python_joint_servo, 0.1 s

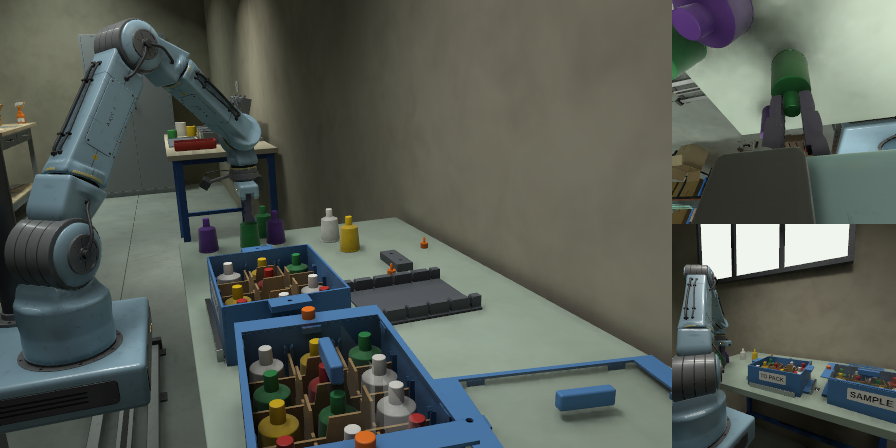R joints -54 31 -15 102 -5 56 20, 426 346 90, 1 0 -100, 0 -100 0, 15. Torso joints 451. Base. Camera 253 -997 401, 27 93 -25, 95 -29 -4
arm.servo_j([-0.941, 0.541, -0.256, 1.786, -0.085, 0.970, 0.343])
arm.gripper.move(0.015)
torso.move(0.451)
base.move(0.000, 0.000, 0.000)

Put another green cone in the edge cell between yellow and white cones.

arm.servo_j([-0.925, 0.454, -0.269, 1.841, -0.118, 1.006, 0.312])
arm.gripper.move(0.000)
